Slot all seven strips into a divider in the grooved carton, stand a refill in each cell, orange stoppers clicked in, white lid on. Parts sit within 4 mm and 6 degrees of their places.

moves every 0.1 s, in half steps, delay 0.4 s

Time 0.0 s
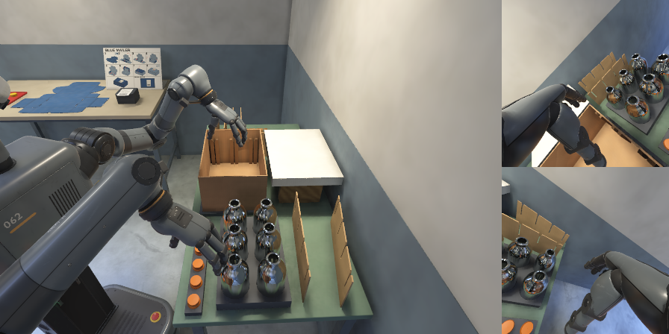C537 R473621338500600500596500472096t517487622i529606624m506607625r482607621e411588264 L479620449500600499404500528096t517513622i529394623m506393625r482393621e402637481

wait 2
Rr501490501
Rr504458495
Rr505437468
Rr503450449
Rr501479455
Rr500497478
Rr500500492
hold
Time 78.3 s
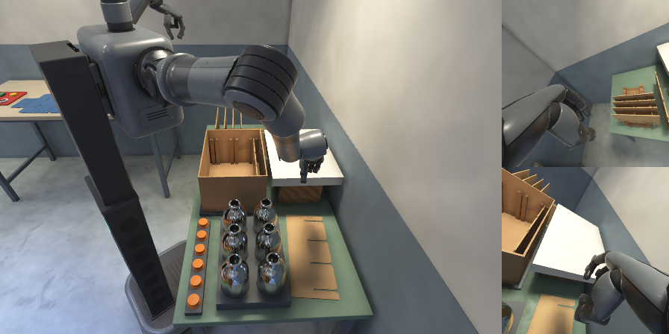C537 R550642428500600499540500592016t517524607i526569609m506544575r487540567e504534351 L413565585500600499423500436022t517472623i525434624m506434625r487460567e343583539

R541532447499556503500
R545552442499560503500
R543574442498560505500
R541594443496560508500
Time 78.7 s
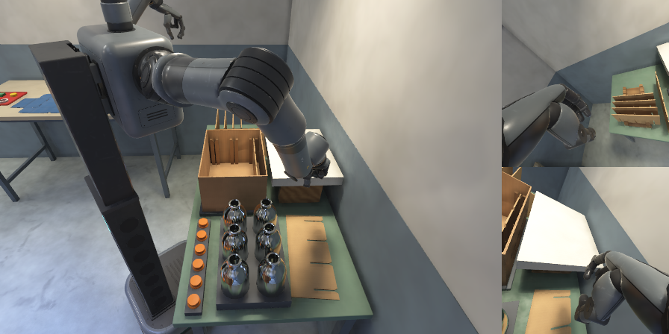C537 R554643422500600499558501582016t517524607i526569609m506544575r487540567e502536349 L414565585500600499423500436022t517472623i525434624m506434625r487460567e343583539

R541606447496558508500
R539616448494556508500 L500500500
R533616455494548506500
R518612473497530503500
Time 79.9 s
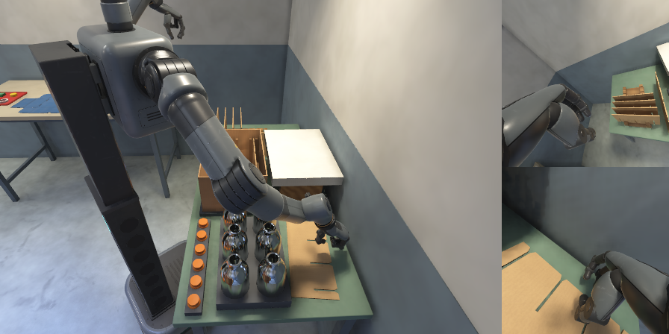C537 R572694397488599499599512505017t517524607i526569609m506544575r487540567e496588353 L414565585500600499423500436022t517472623i525434624m506434625r487460567e343583539

Re471532502
Re455546505
Re451552511
Re451552517
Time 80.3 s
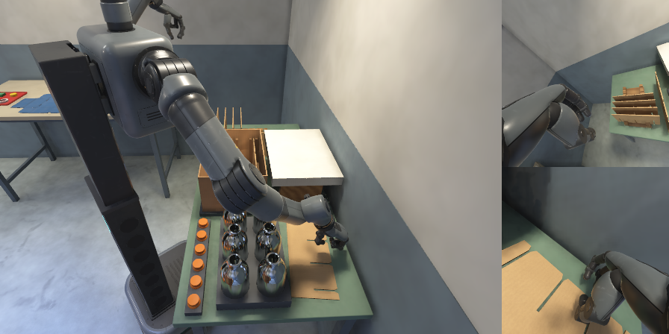C537 R572695397489599499599511505017t517524607i526569609m506544575r487540567e496589354 L413565585500600499423500436022t517472623i525434624m506434625r487460567e343583539

Re452552525
Re452554534
R499502498e453554542
Re456550549
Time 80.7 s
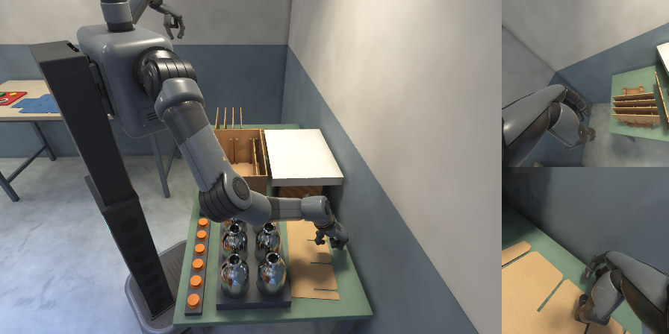C537 R572695398488599500599512505017t517524607i526569609m506544575r487540567e487598355 L413565585500600499423500436022t517472623i525434624m506434625r487460567e343583539

Re462546556
R500500500e464544561
Re469540568
R500500500e476534570
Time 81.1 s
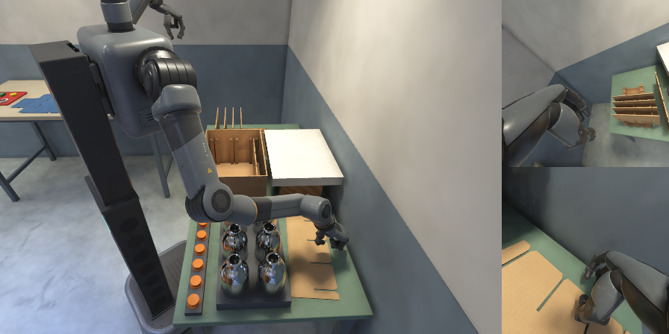C537 R572695397488599500599512505017t517524607i526569609m506544575r487540567e477609362 L414565585500600499423500436022t517472623i525434624m506434625r487460567e343583539

Re487520547
R500500500
hold
hold
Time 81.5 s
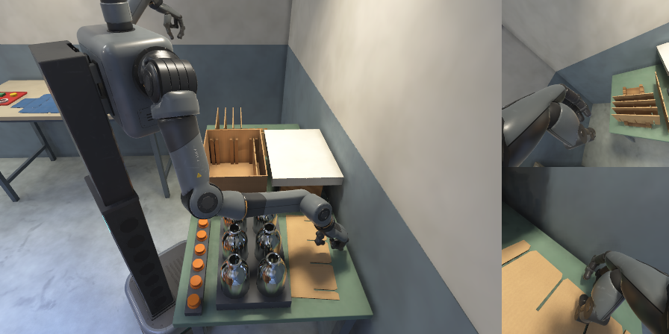C537 R572695397489599500599511506017t517524607i526569609m506544575r487540567e470618375 L414565585500600499423500436022t517472623i525434624m506434625r487460567e343583539

hold
R500514500
R501530497
R501536497
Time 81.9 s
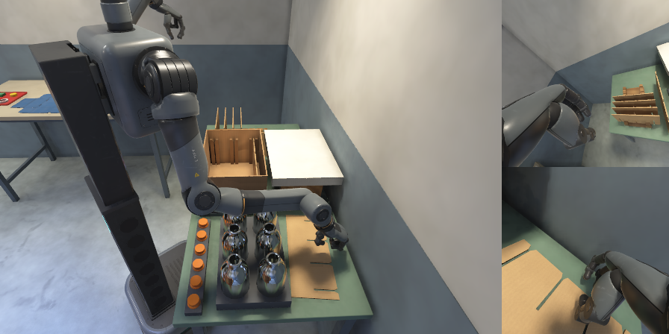C537 R572695397489599500599511506017t517524607i526569609m506544575r487540567e468621381 L414565585500600499423500436022t517472623i525434624m506434625r487460567e343583539

R501536497
R499530498
R500520500
R501510502
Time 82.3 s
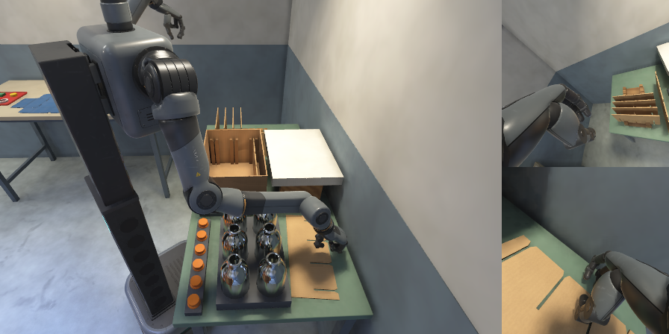C537 R572699397489599500599511505017t517524607i526569609m506544575r487540567e469621381 L413565585500600499423500436022t517472623i525434624m506434625r487460567e343583539

R498504501
R488500502
R479500501
R475500502
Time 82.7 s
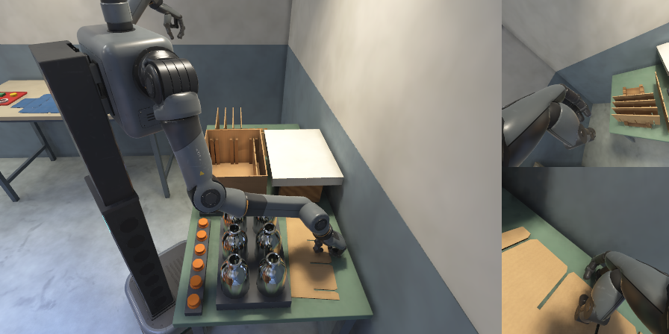C537 R572705397489599500599511505016t517524607i526569609m506544575r487540567e471621383 L414565585500600499423500436022t517472623i525434624m506434625r487460567e343583539

R475500502
R475502502
R480502503i500499500
R487500500
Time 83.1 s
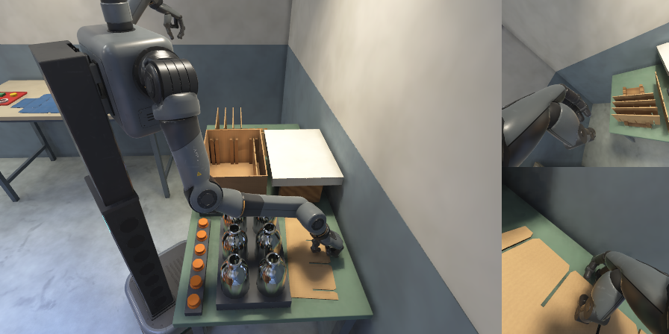C537 R570705397489599500599511505017t517524607i526569609m506544575r487540567e469621383 L414565585500600499423500436022t517472623i525434624m506434625r487460567e343583539

R496498501
R504486501
R509470501
R506462500
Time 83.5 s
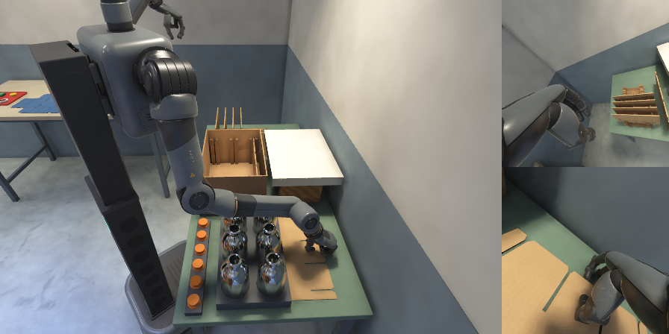C537 R565705398489599500599511505016t517524607i526569609m506544575r487540567e464622382 L413565585500600499423500436022t517472623i525434624m506434625r487460567e343583539

R502464499
R502478499
hold
hold
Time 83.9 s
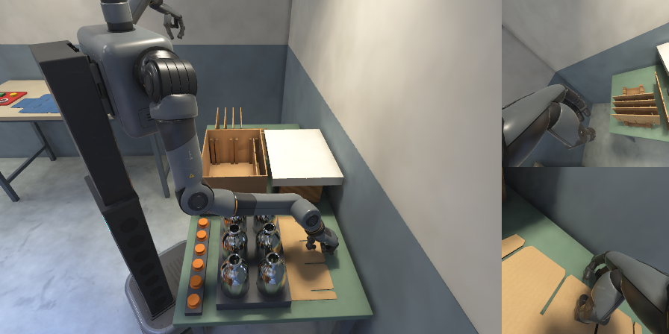C537 R566701398489599500599511506016t517524607i526569609m506544575r487540567e463622382 L414565585500600499423500436022t517472623i525434624m506434625r487460567e343583539

R500500500
Rm500496500
Rm500500505
Rm500502507
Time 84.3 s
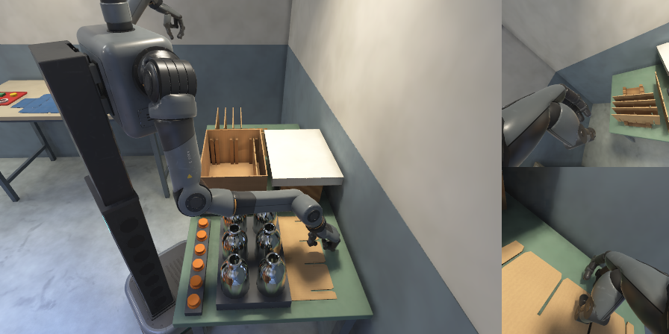C537 R566697398489599500599511506016t517524607i526569609m506544575r487540567e462622380 L413565585500600499423500436022t517472623i525434624m506434625r487460567e343583539

Rm500503507
Rm500503507
Rm500504507
Rm500504507
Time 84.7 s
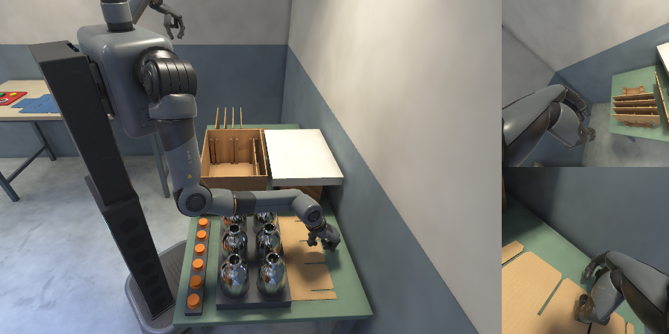C537 R566697398489599500599511506015t517524607i526569609m506542578r487540567e462622380 L413565585500600499423500436022t517472623i525434624m506434625r487460567e343583539

Rm500505507
Rm500505507
Rm500506507
Rm500506506
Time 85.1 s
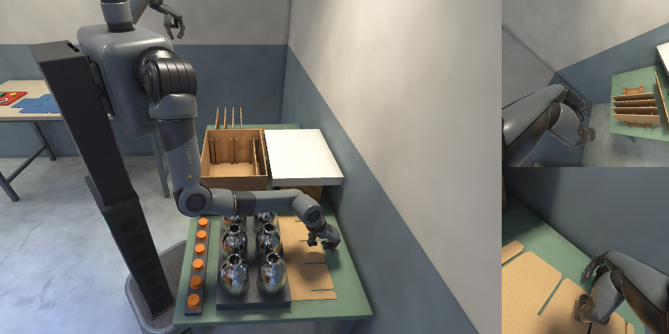C537 R566697398489599500599511506018t517524607i526569609m506547587r487540567e462622380 L414565585500600499423500436022t517472623i525434624m506434625r487460567e343583539

Rm500507506
Rm500507506
Rm500494501
Rm500497502
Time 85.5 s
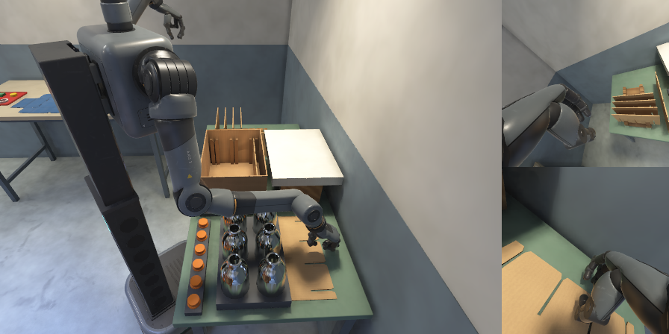C537 R566697398489599500599511506021t517524607i526569609m506554597r487540567e462622380 L414565585500600499423500436022t517472623i525434624m506434625r487460567e343583539

Rm500508505
Rm500508506
Rm500508505
Rm500509505
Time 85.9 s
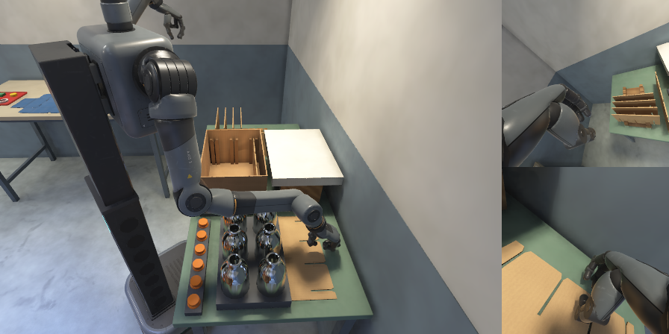C537 R566697398489599500599511506022t517524607i526569609m506556602r487540567e462622380 L413565585500600499423500436022t517472623i525434624m506434625r487460567e343583539

Rm500509504
Rm500510504
Rm500510503
Rm500510503
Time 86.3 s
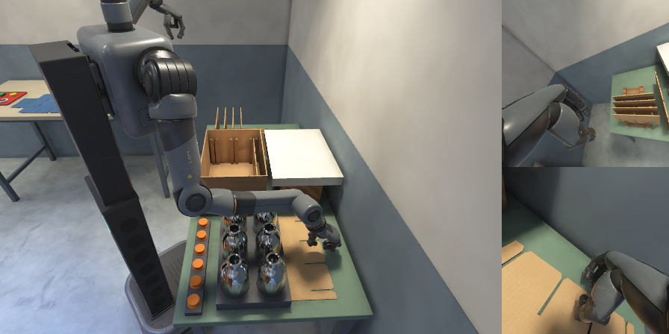C537 R566697398489599500599511506027t517524607i526569609m506565609r487540567e462622380 L414565585500600499423500436022t517472623i525434624m506434625r487460567e343583539

Rm500511502
Rm500511502
Rm500511501
Rm500495503
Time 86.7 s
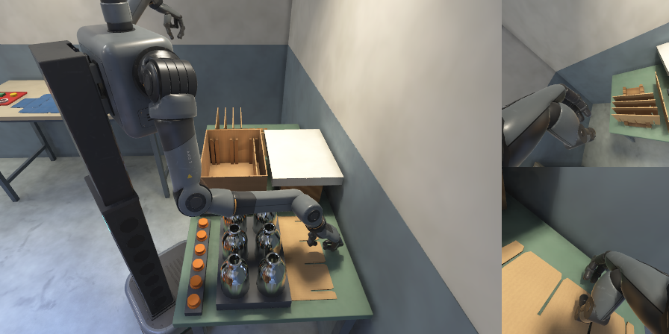C537 R566697398489599500599511506033t517524607i526569609m506578614r487540567e462622380 L414565585500600499423500436022t517472623i525434624m506434625r487460567e343583539

Rm500500503
Rm500509501
Rm500512500
Rm500512500
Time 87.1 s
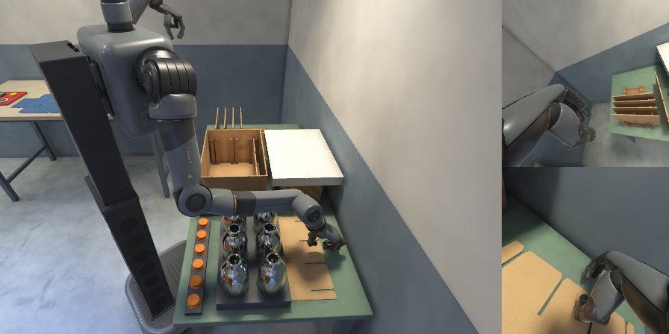C537 R566697398489599500599511506040t517524607i526569609m506591617r487540567e462622380 L414565585500600499423500436022t517472623i525434624m506434625r487460567e343583539

Rm500512499
Rm500512498
Rm500512498
Rm500512497
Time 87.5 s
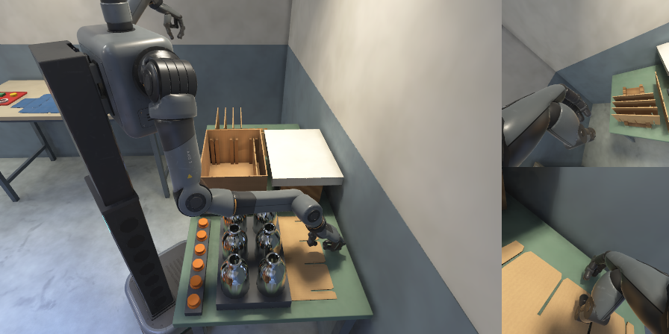C537 R566697398489599500599511506043t517524607i526569609m506598619r487540567e462622380 L414565585500600499423500436022t517472623i525434624m506434625r487460567e343583539

Rm500511497
Rm500509497
Rm500507498
Rm500505499
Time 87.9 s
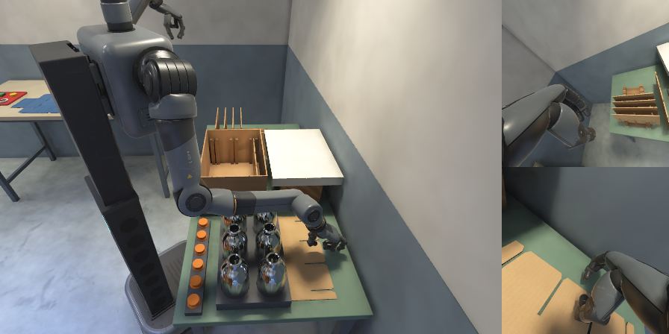C537 R566697398489599500599511506051t517524607i526569609m506613617r487540567e462622380 L414565585500600499423500436022t517472623i525434624m506434625r487460567e343583539

Rm500496505
Rm500502501
Rm500506498
Rm500509496
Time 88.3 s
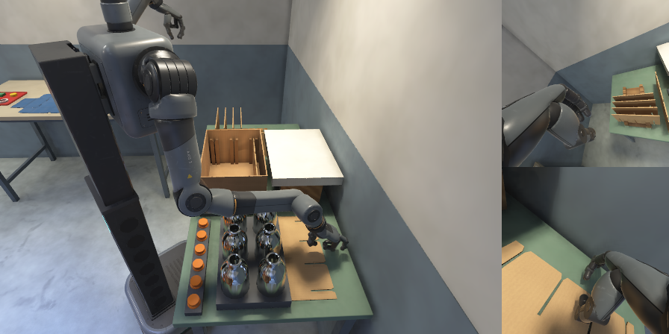C537 R566697398489599500599511506057t517524607i526569609m506625614r487540567e462622380 L414565585500600499423500436022t517472623i525434624m506434625r487460567e343583539

Rm500506497
Rm500505499
Rm500504499
Rm500504499
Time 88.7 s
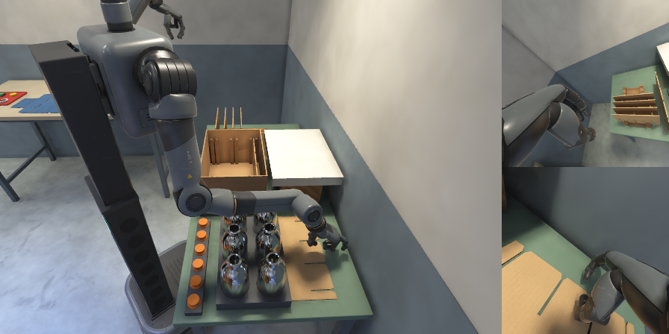C537 R566697398489599500599511506059t517524607i526569609m506629614r487540567e462622380 L414565585500600499423500436022t517472623i525434624m506434625r487460567e343583539

Rm500504498
Rm500504498
Rm500504498
Rm500503499
Rm500503498
R500502500m500503498
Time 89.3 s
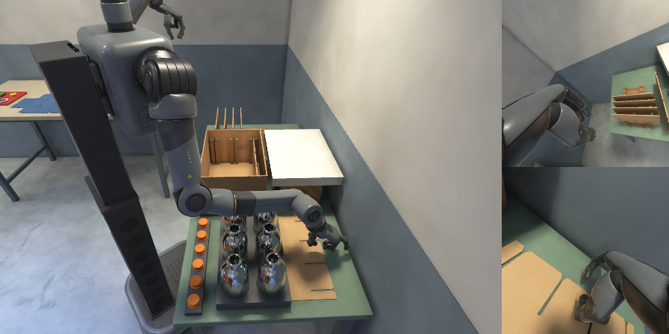C537 R566697398489599500599511506063t517524607i526569609m506638611r487540567e462622380 L414565585500600499423500436022t517472623i525434624m506434625r487460567e343583539

R499514498499500498500m500503498
R501526497m500503499
R499530498499500498500m500503499
R500528500m500503498
R499524498m500504496
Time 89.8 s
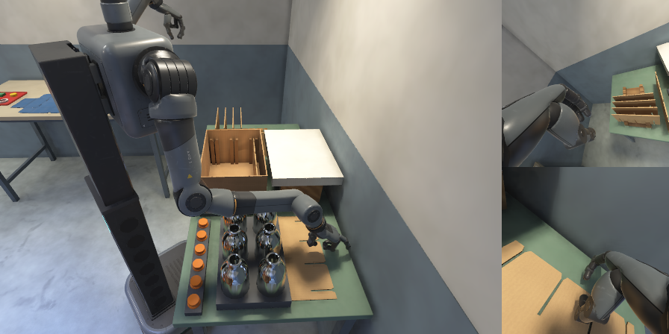C537 R566697398489599500599511506066t517524607i526569609m506644608r487540567e462622380 L413565585500600499423500436022t517472623i525434624m506434625r487460567e343583539

R500518500m500504496
R500510500
hold
R493502498m500500501
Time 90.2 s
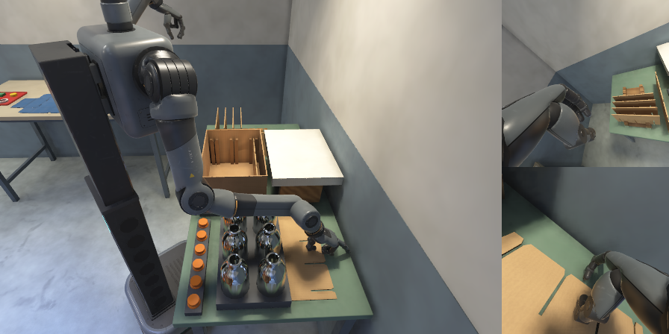C537 R566703398490600499599510505068t517524607i526569609m506648606r487540567e463622382 L414565585500600499423500436022t517472623i525434624m506434625r487460567e343583539

R489502498m500498503
R487502498m500498503
R487502498m500498502
R489504500m500499501
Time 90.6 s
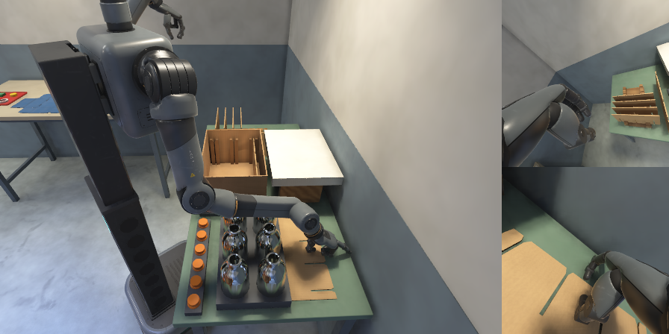C537 R566705397491600499599509505070t517524607i526569609m506652602r487540567e464622383 L413565585500600499423500436022t517472623i525434624m506434625r487460567e343583539

Ri500498499m500500499
Rm500501498
R494504500m500502497
R494504500500500500500m500501499
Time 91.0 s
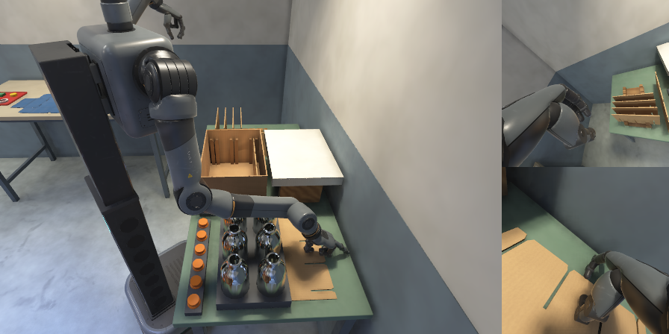C537 R564705397491600499599509505072t517524607i526572610m506652603r487540567e462622382 L414565585500600499423500436022t517472623i525434624m506434625r487460567e343583539

R496500499
R498496501
R498488501m500499501
R497480499
R496472499
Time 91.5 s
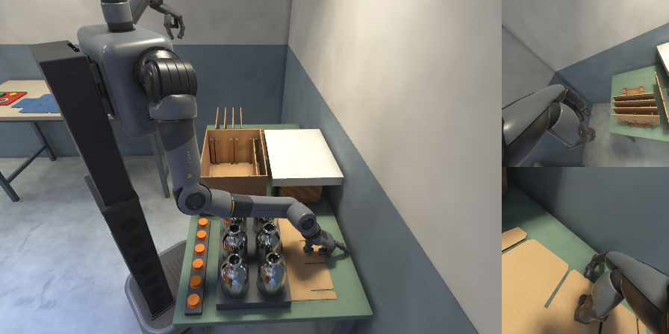C537 R564705397491600499600509505073t517524607i526573609m506654600r487540567e461622382 L414565585500600499423500436022t517472623i525434624m506434625r487460567e343583539

R493466498
R489458500
R487456498
R484456497
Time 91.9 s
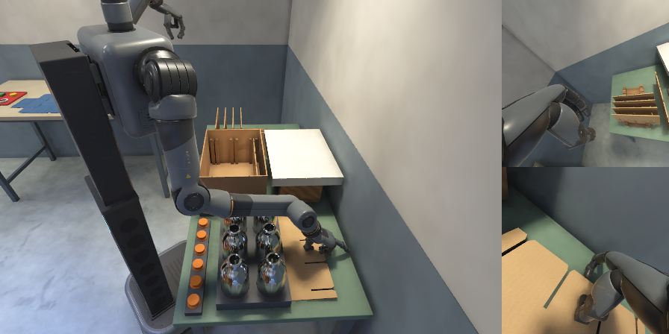C537 R564702397491600499599509505073t517524607i526573610m506653601r487540567e460622382 L414565585500600499423500436022t517472623i525434624m506434625r487460567e343583539

R484460497
R485470499
R489482498
R493492498
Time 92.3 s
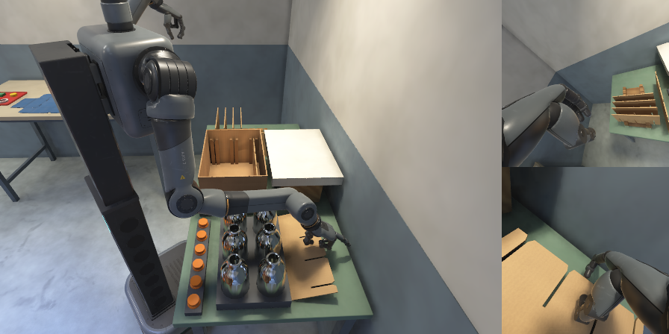C537 R562693397491600499599509505073t517524607i526573610m506652601r487540567e457622379 L414565585500600499423500436022t517472623i525434624m506434625r487460567e343583539

hold
hold
hold
Rm500493507
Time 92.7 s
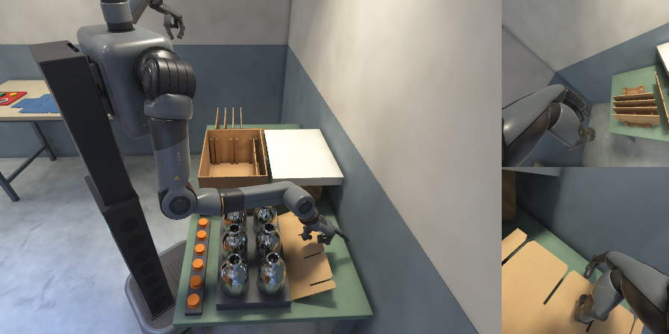C537 R559687397491600499599509505072t517524607i526572609m506652601r487540567e453621377 L413565585500600499423500436022t517472623i525434624m506434625r487460567e343583539

Rm500490510
Rm500489510
Rm500489509
Rm500488508
Rm500488508
Rm500488507
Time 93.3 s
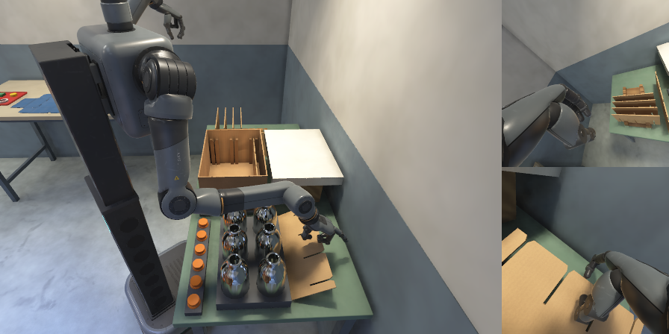C537 R559687397491600499599509505069t517524607i526572609m506646608r487540567e453621377 L414565585500600499423500436022t517472623i525434624m506434625r487460567e343583539

Rm500487506
Rm500487505
Rm500487505
Rm500487504
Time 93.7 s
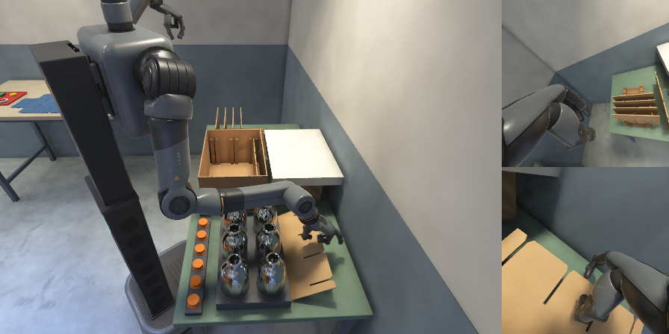C537 R559687397491600499599509505062t517524607i526572609m506632619r487540567e453621377 L414565585500600499423500436022t517472623i525434624m506434625r487460567e343583539

Rm500487503
Rm500503498
Rm500496500
Rm500486502
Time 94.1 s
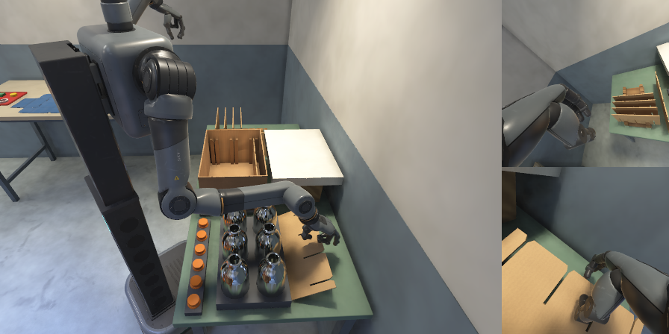C537 R559687397491600499599509505053t517524607i526572609m506615626r487540567e453621377 L414565585500600499423500436022t517472623i525434624m506434625r487460567e343583539

Rm500487502
Rm500487501
Rm500487500
Rm500487499
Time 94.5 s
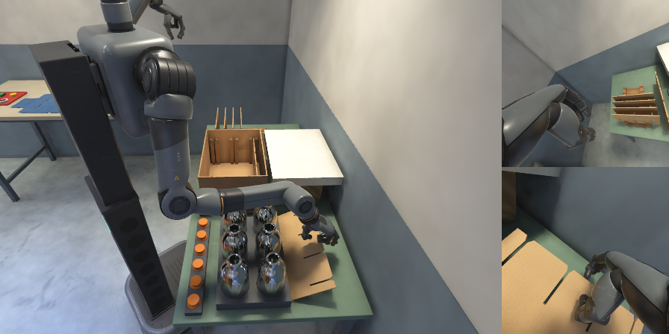C537 R559687397491600499599509505050t517524607i526572609m506608627r487540567e453621377 L414565585500600499423500436022t517472623i525434624m506434625r487460567e343583539

Rm500490499
Rm500494498
Rm500495498
Rm500496498
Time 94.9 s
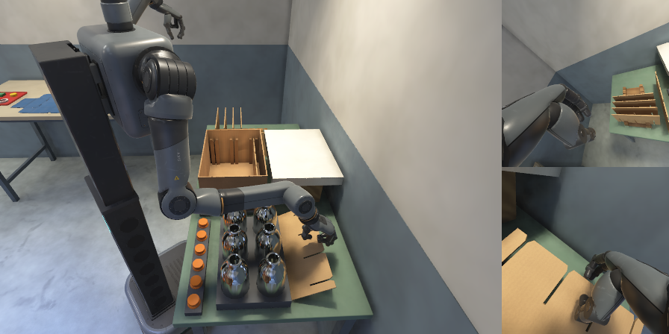C537 R559687397491600499599509505040t517524607i526572609m506589630r487540567e453621377 L414565585500600499423500436022t517472623i525434624m506434625r487460567e343583539

Rm500496498
Rm500497498
hold
hold
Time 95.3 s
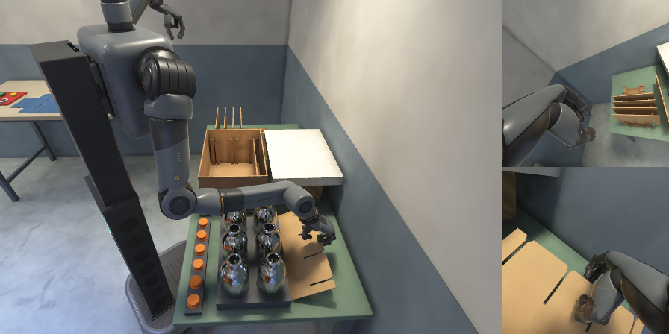C537 R559687397491600499599509505035t517524607i526572609m506578627r487540567e453621377 L414565585500600499423500436022t517472623i525434624m506434625r487460567e343583539

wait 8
R493492498
R487482498
R478474497
R471468497
R465464496e469486473
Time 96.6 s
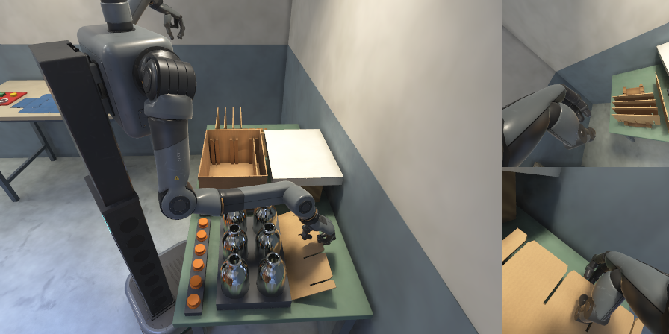C537 R559686397491600499599509505033t517524607i526572609m506574625r487540567e453621377 L414565585500600499423500436022t517472623i525434624m506434625r487460567e343583539

R461466497e470478457
R459470497e467480467
R459474497e464486483
R463480498e467490490
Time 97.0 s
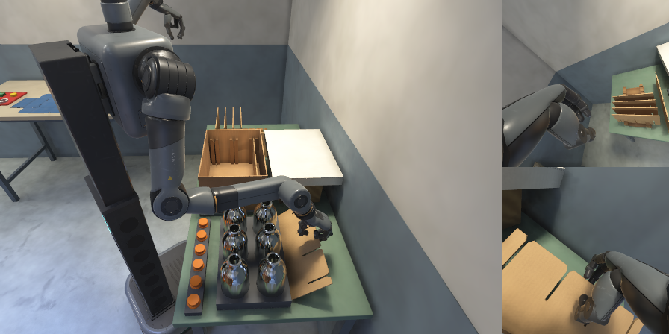C537 R555680397491600499599509505033t517524607i526572609m506574625r487540567e448620375 L414565585500600499423500436022t517472623i525434624m506434625r487460567e343583539

R471486497
R480492497
R487496498
hold
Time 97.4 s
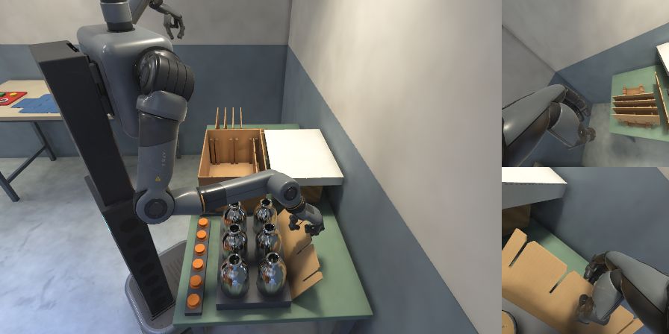C537 R546673396491600499599509505032t517524607i526570608m506574625r487540567e441616369 L413565585500600499423500436022t517472623i525434624m506434625r487460567e343583539

hold
hold
Ri501505498
hold
